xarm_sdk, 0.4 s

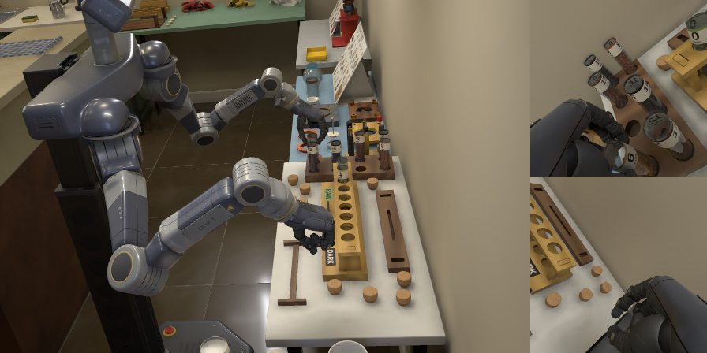R 511 -380 217, 0 0 -100, 91 40 0, 0, tips 17 47 121, 21 73 125, 5 33 83, -10 40 66, -21 39 59. L 507 336 110, 0 0 -100, -100 2 0, 27, tips 15 -24 125, 24 -66 126, 6 -66 126, -10 -40 66, -21 -39 60. Base. Camera 553 -1297 929, -11 86 -50, 99 7 -11
right.set_servo_cartesian([511.4, -379.9, 217.4, 179.9, 0.1, 113.8])
right.set_gripper_position(0)
right.move_thumb(17.2, 47.4, 121.4)
right.move_index(21.3, 72.8, 125.4)
right.move_middle(4.9, 32.8, 82.8)
right.move_ring(-9.6, 40.3, 65.9)
right.move_little(-21.1, 38.9, 59.4)
left.set_servo_cartesian([506.5, 336.3, 110.1, -179.9, -0.1, -91.0])
left.set_gripper_position(242)
left.move_thumb(15.2, -23.6, 124.7)
left.move_index(23.9, -65.7, 125.6)
left.move_middle(6.3, -66.2, 125.6)
left.move_ring(-9.9, -40.4, 66.1)
left.move_little(-21.1, -39.2, 59.9)
base.move(0.0, 0.0, 0.0)

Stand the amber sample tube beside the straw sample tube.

right.set_gripper_position(4)
right.move_thumb(15.1, 47.9, 120.5)
right.move_index(21.2, 72.6, 125.4)
right.move_middle(5.3, 32.9, 82.5)
right.move_ring(-9.6, 40.5, 65.9)
right.move_little(-20.9, 38.8, 59.4)
left.set_servo_cartesian([506.4, 336.9, 124.3, -179.9, -0.1, -91.0])
left.set_gripper_position(98)
left.move_thumb(15.9, -32.9, 122.7)
left.move_index(22.9, -62.7, 124.7)
left.move_middle(5.9, -61.7, 123.5)
left.move_ring(-9.9, -40.4, 63.1)
left.move_little(-21.1, -39.2, 56.9)
